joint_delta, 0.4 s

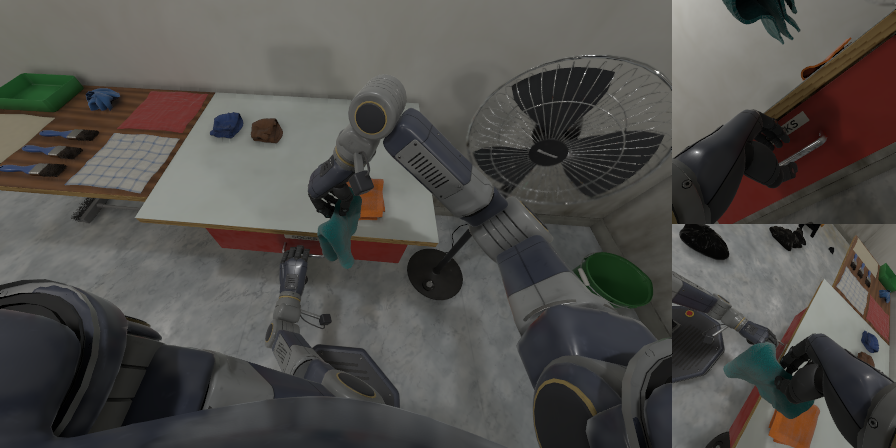R joints 8 66 -57 91 70 -101 -20, 412 27 1002, 0 -28 -96, 0 96 -28, 4, tips 16 40 123, 21 60 126, 3 58 126, -13 53 121, -28 54 109. L joints 88 -43 -24 75 95 -62 -149, 424 130 719, 75 0 -67, -67 0 -75, 32, tips 15 -23 124, 21 -70 125, 4 -70 125, -12 -71 122, -27 -73 110. Torso joints 585. Base. Head 5 57. Camera 103 6 1433, 54 5 -84, 9 -100 0

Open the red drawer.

R500500500500500500500496t502521491i499484494m501492497r500500500l500500500 L504503495493500503498496t500497500i500502500m500501500r500503500l500502500
